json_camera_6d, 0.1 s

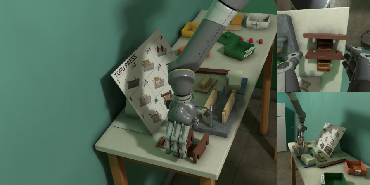R 172 166 1445, 12 82 55, -52 53 -67, 137, tips 0 -82 176, 30 78 178, 0 78 178, -30 79 178. Base. Camera 1015, -12 -82 -55
{"arm": {"position": [0.172, 0.166, 1.445], "rotation": [0.847, 0.208, -0.490, -0.519, 0.528, -0.673], "gripper": 0.137, "thumb": [0.000, -0.082, 0.176], "index": [0.030, 0.078, 0.178], "middle": [0.000, 0.078, 0.178], "ring": [-0.030, 0.079, 0.178]}, "base": [0.000, 0.000, 0.000]}

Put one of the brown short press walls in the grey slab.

{"arm": {"position": [0.173, 0.166, 1.445], "rotation": [0.846, 0.208, -0.490, -0.519, 0.528, -0.672], "gripper": 0.125, "thumb": [0.000, -0.074, 0.178], "index": [0.030, 0.079, 0.178], "middle": [0.000, 0.068, 0.180], "ring": [-0.030, 0.079, 0.178]}, "base": [0.000, 0.000, 0.000]}
